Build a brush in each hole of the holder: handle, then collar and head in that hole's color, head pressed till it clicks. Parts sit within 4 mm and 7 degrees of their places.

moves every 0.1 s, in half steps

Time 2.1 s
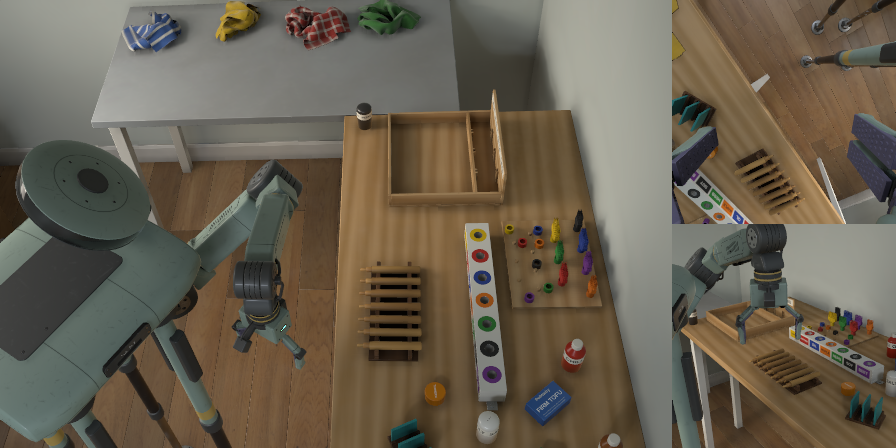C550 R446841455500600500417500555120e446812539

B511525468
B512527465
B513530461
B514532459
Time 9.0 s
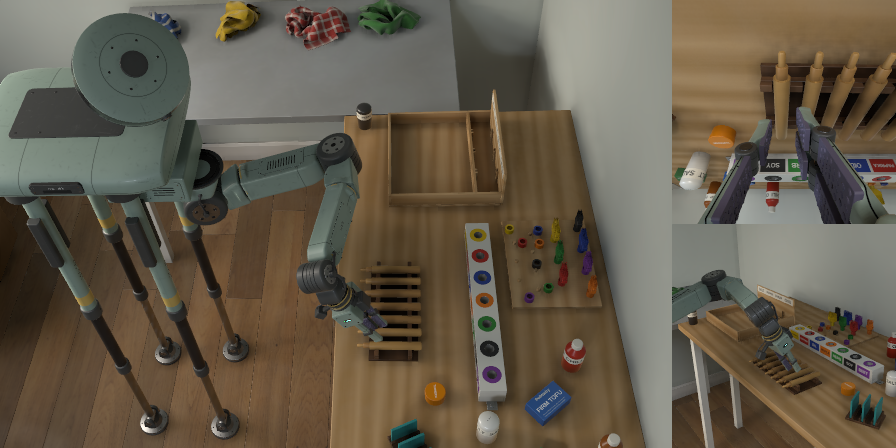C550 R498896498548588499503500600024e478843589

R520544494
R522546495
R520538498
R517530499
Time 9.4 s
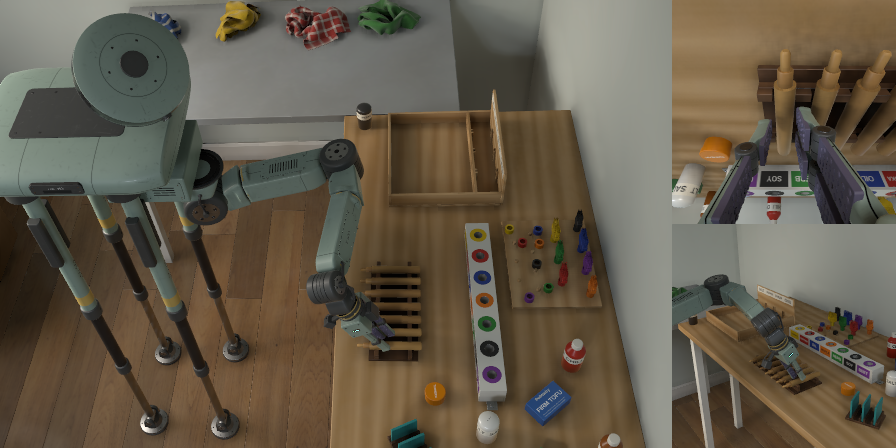C550 R502904498548588498504500600024e480847589

R514524499
R510518499
R507514500500500500486
R506510501
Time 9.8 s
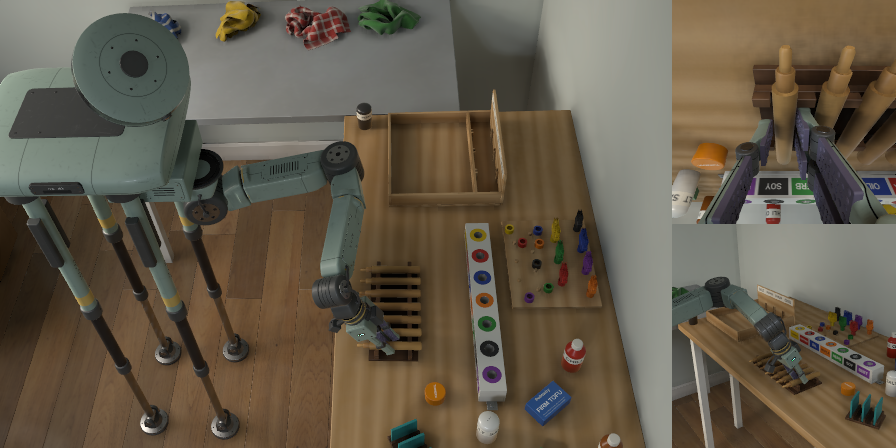C550 R504909498548588498504500600020e480849589

R503506499
hold
hold
R500492500
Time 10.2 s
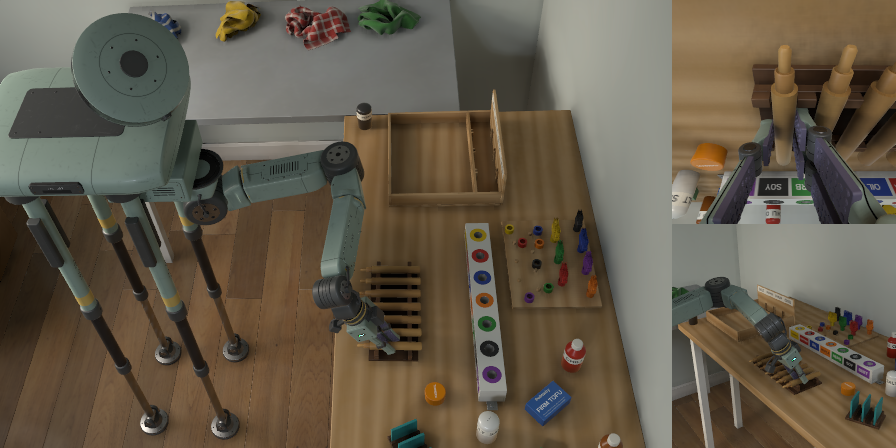C550 R505909497548588498504500600019e480850589

R500478500
R500458500
R503446499497498501500e496484502
R512446496491492506500
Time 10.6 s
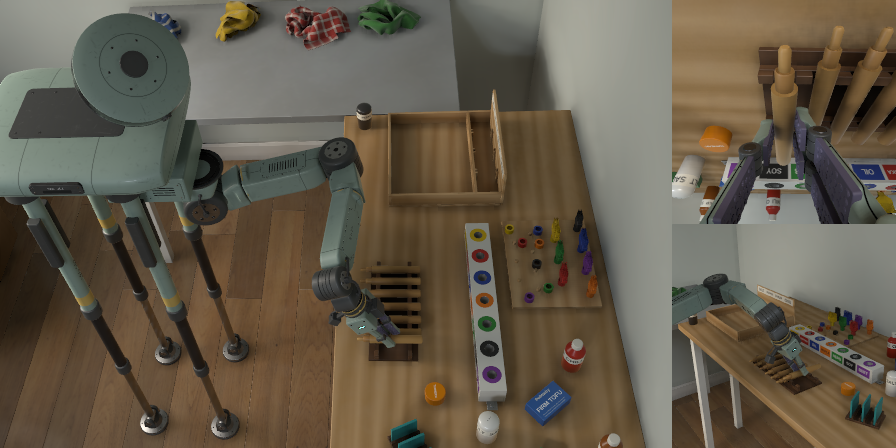C550 R505899497547588497502502600019e479846589

R524460491484486514500
R533472488481480519500
R535484489480478521500
R533486488479478520500
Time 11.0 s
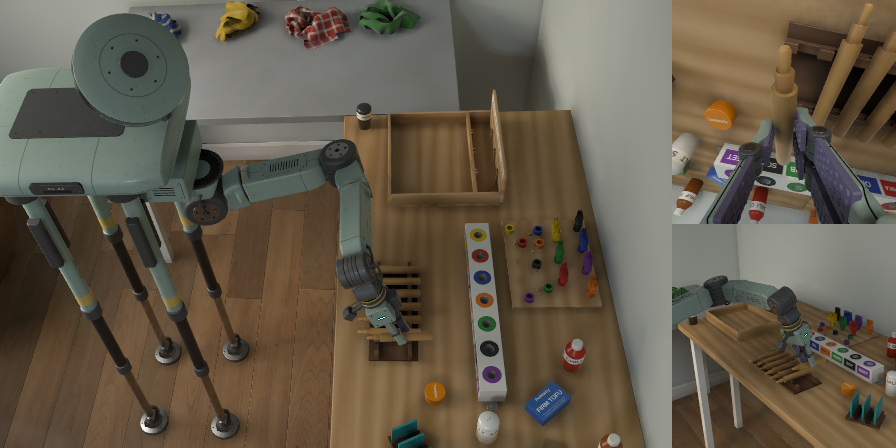C550 R512894495535593491486514598019e480848589

R533488488478478517500
R536488487480478518500
R536486487479478520500
R534488486479478520500
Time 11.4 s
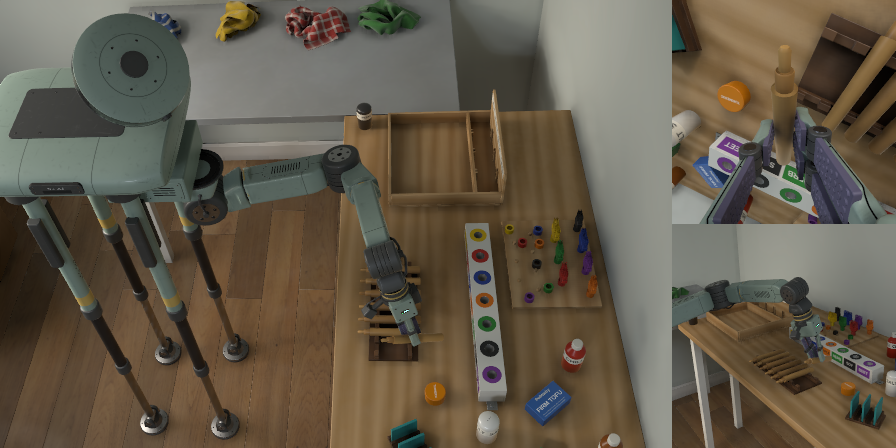C550 R520891492523595481467526591019e480852589

R534486486479478520500
R533488488480480518500
R533486488479478520500
R533488488479478520500
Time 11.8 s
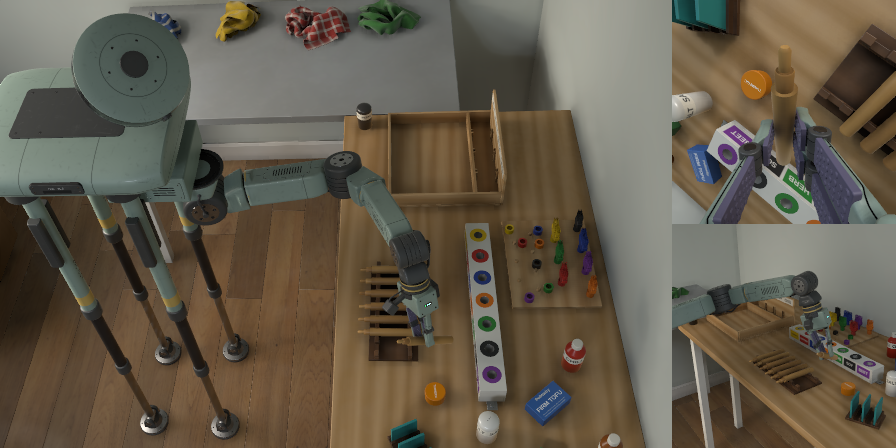C550 R526889490514595471451533581019e481855587

R536488487479478520500
R536490487480478518500
R536488487480478518500
R534490486477478519500
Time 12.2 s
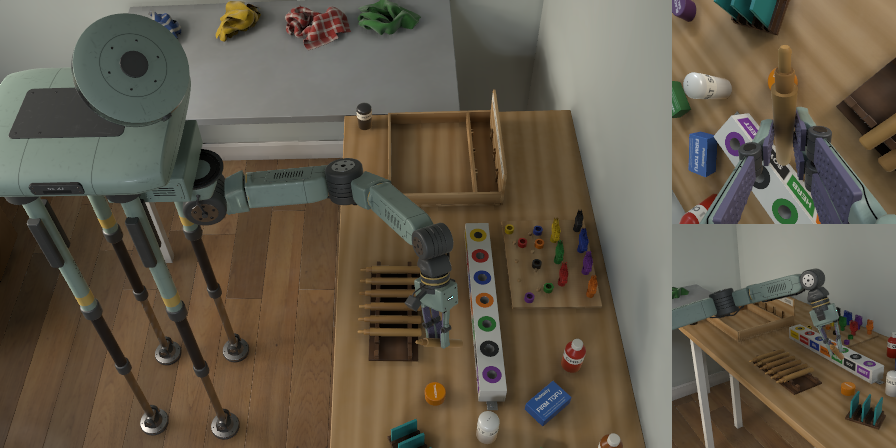C550 R535886486506590456432536564019e481858584

R534492486477478519500
R534494486479478520500
R535494489479478520500
R535494489480478518500
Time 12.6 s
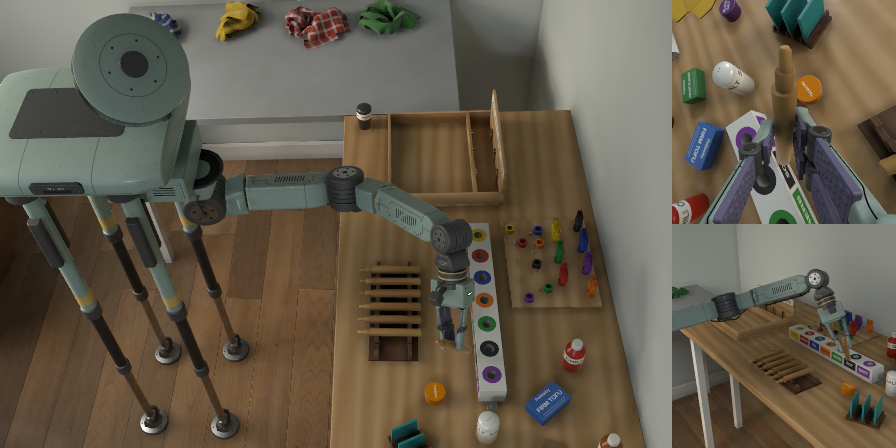C550 R542884484501582442417533545019e482862581

R534494486480478518500
R534496486479478520500
R536496487479478520500
R536496487480478518500
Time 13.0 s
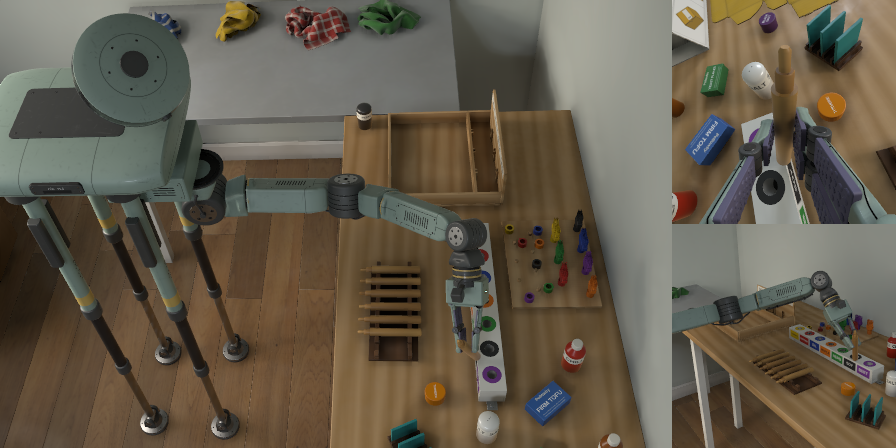C550 R550883481500572430407525526019e482864577

R536494487479478520500
R535496489479478520500
R536496487479478520500
R538494488480478518500
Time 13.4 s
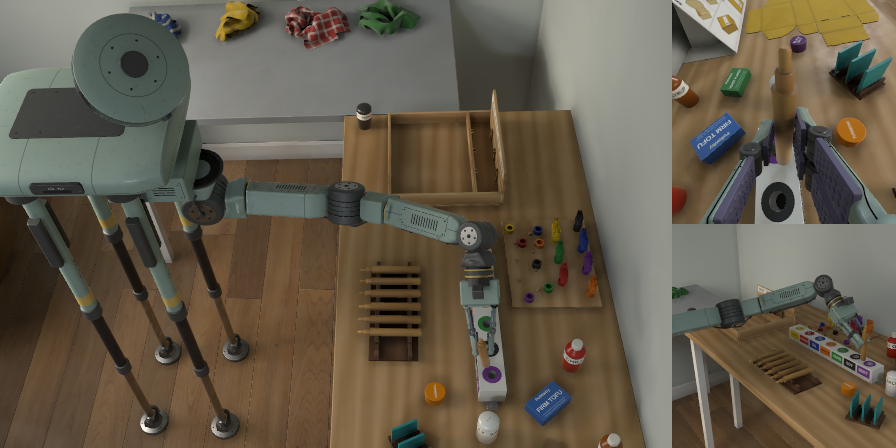C550 R558882478502560420401513507019e481867573

R536494487480478518500
R532496489482480517500
R527498491484484514500
R519504493489488510500
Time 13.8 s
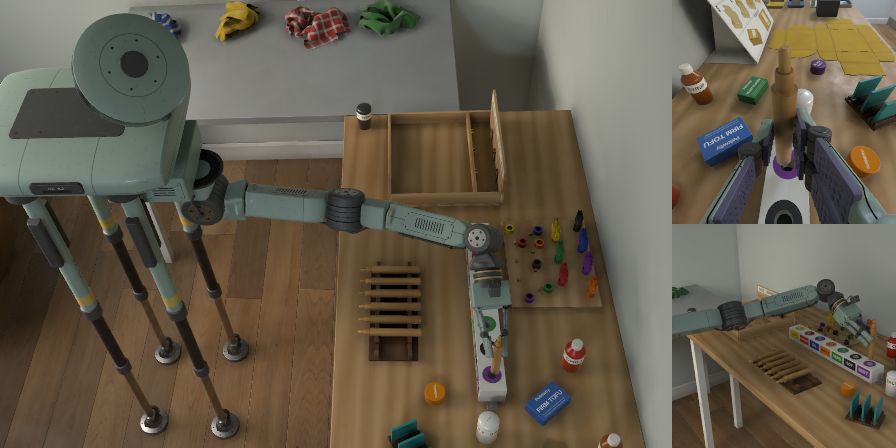C550 R564882476506551414400502494019e481868569

R511510497
R503508499497498501500
R500502500
hold
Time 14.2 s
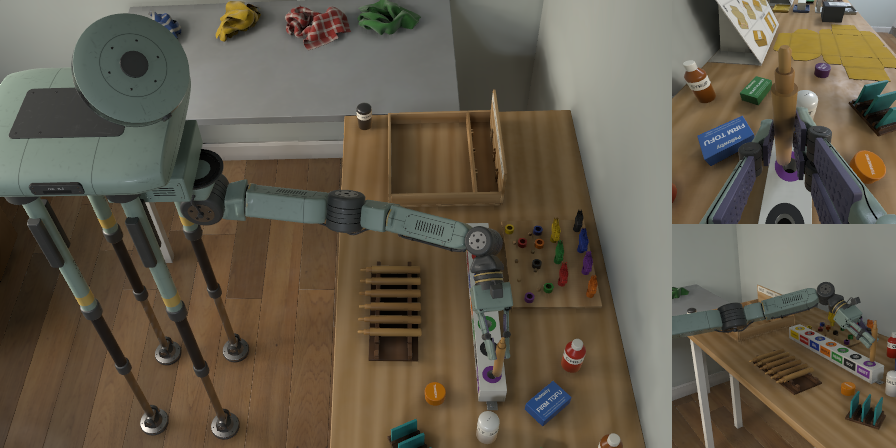C550 R565883476508548413400500491019e481869569

hold
hold
R497500501
R494502501
R493504503
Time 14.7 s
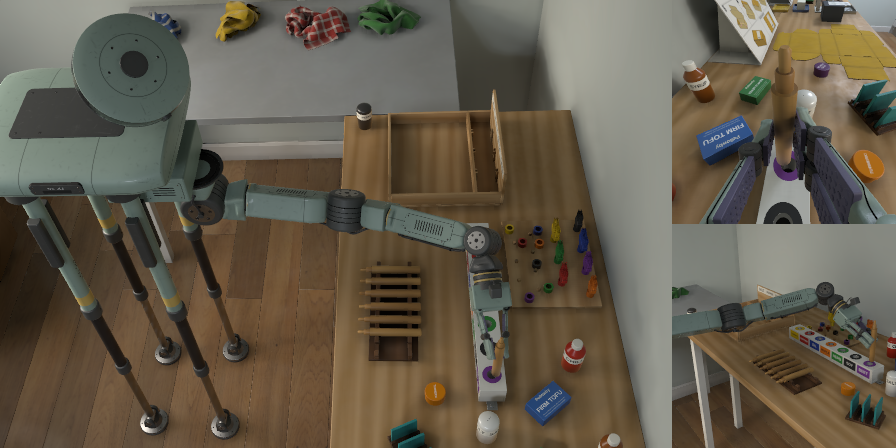C550 R564883476508548413400500491019e481870570

R493502503
R494502501
R496502502
R495502504
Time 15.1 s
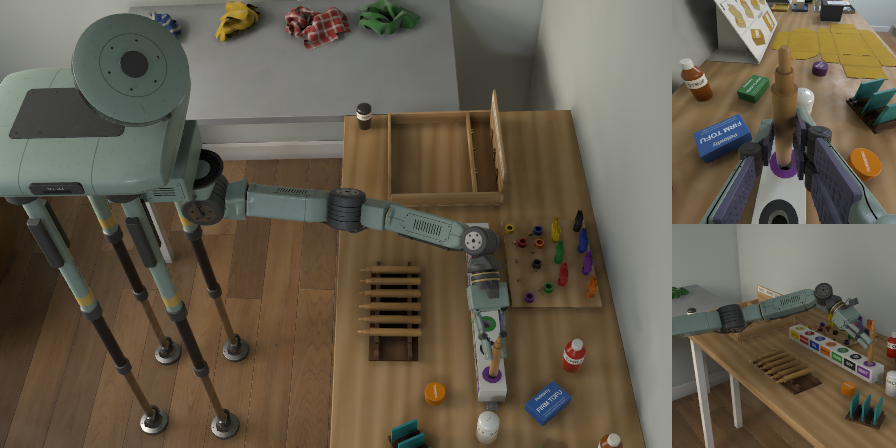C550 R563884476508548413400500491019e481872573

R493502503
R496504502
R500508500
R500512500
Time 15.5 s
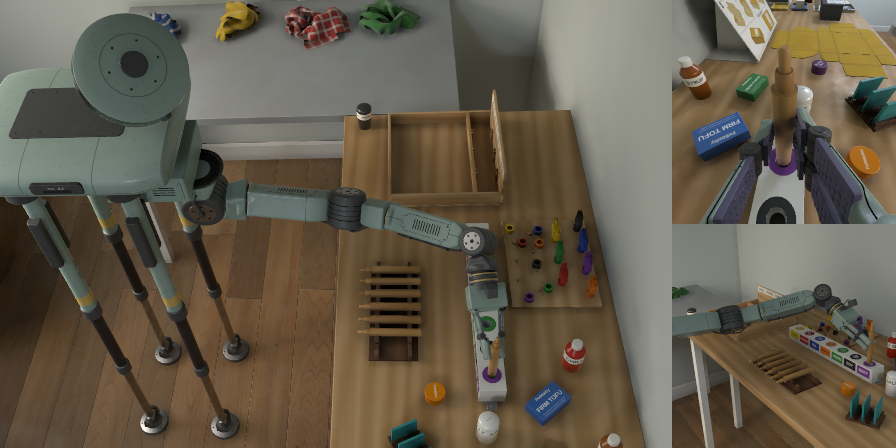C550 R563885476508548413400500491019e481873574

R500512500
R500510500
R500508500
R500510500
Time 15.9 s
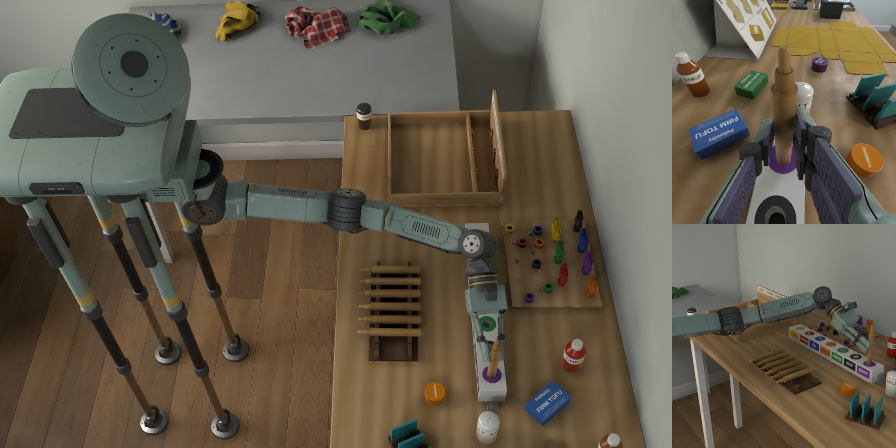C550 R563887476508548413400500491019e481875575

R500510500
R500510500
R500510500
R500512500
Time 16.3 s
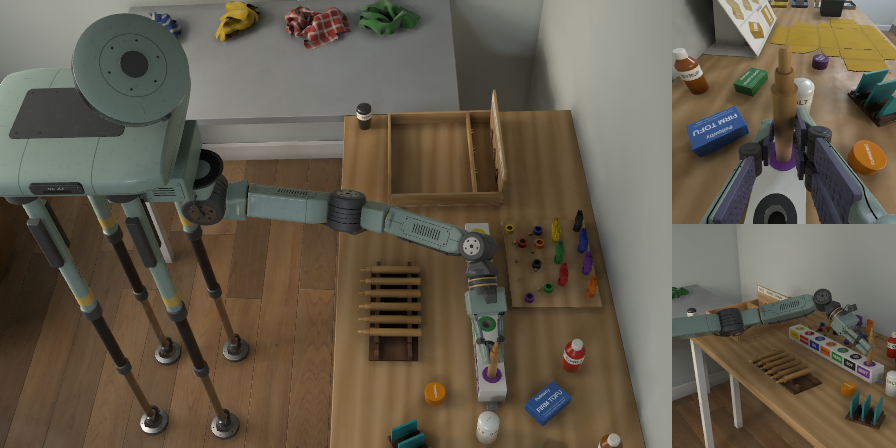C550 R563890476508548413400500491019e481876575

R500512500
R500510500
R500508500
R500510500
